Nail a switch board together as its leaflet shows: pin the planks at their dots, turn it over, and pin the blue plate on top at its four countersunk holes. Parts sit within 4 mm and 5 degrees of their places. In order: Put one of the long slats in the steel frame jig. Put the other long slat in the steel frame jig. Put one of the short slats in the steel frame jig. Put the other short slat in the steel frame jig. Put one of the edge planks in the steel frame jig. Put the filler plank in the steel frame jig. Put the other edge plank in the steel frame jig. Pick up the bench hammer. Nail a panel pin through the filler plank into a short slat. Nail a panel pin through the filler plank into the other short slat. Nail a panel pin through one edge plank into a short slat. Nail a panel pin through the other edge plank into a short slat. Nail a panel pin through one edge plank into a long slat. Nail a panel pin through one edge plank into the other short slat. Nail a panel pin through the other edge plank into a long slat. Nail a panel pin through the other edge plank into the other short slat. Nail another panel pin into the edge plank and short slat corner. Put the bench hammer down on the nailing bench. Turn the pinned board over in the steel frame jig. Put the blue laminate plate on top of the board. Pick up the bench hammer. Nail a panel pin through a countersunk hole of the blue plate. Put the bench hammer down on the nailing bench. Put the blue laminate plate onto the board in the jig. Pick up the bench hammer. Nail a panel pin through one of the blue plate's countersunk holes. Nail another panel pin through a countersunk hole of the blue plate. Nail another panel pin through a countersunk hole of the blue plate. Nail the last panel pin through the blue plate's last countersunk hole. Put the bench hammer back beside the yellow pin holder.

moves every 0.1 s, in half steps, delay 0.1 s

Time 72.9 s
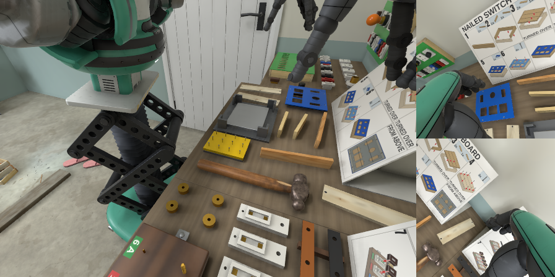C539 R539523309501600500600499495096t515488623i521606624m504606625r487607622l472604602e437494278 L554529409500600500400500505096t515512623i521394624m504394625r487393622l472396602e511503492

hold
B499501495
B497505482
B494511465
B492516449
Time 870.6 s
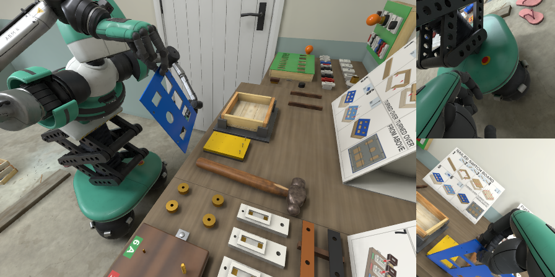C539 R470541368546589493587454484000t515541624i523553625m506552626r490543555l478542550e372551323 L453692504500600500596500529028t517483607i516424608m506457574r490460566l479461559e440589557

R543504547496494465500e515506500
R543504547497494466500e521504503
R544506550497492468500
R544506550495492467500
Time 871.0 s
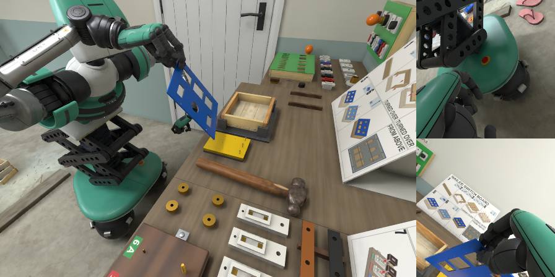C539 R480541377565576493575435488000t515541624i523554625m506552626r490543555l478542550e376552323 L453692504500600500596500529028t517483607i516424608m506457574r490460566l479461559e440589557

R542506549495494467500
R543506547496494465500i496480490
R542510544496494465500
R538520543496494465500
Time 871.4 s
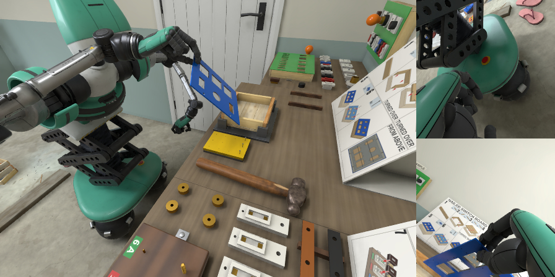C539 R489542387581559494558419494000t515541624i523554625m506552626r490543555l478542550e385555325 L453692504500600500596500529028t517483607i516424608m506457574r490460566l479461559e441589557

R533532539494496465500e544538508
R530542537494498465500e545542511
R527550534493500466500e546550514
R526556531493500466500e546558516
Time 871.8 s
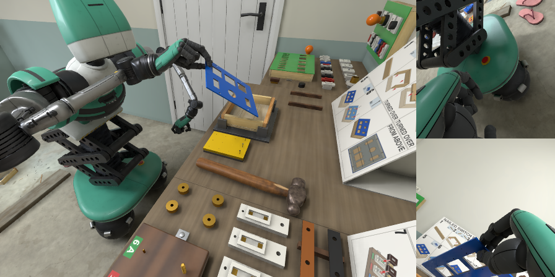C539 R497548394592538494538408499000t515542624i522554625m506552626r490543555l478542550e394562327 L453692504500600500596500529028t517483607i516424608m506457574r490460566l479461559e441589557

R524558530494500465500t505536481e546560520
R524558530494500465500e544560524
R526556531496500465500e545558531
R524556530495500467500e542552534
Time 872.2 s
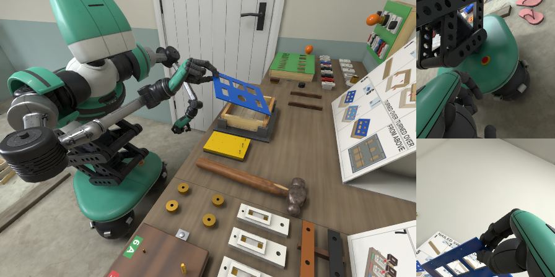C539 R502560400598516492516401503000t514542624i522554625m506552626r490543555l478542550e403574331 L453692504500600500596500529028t517483607i516424608m506457574r490460566l479461559e441589557

R520552529493498471500e538546534
R518542523494500473500e530538531
R514530517495500481500e524528526
R508520512497500486500e518518519
